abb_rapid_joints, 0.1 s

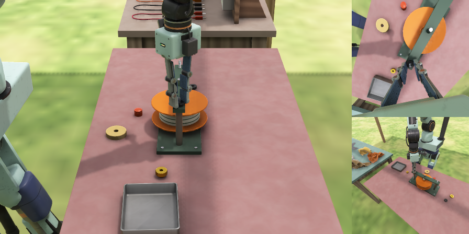R joints 12 35 39 109 -30 46 -94, 475 144 152, 1 0 -100, 69 73 1, 23. Torso joints 396. Base. Camera 570 -1074 805, -7 86 -50, 100 8 -1
MoveAbsJ [12.4,34.9,38.7,108.7,-30.0,46.2,-94.0], vmax, fine, tool0;
g_MoveTo 23.0;
Set_torso [395.6];
Set_base [0.0,0.0,0.0];

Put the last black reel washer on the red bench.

MoveAbsJ [12.7,34.1,39.1,108.6,-29.2,46.9,-93.6], vmax, fine, tool0;
g_MoveTo 0.0;
Set_base [-0.1,-0.1,0.0];
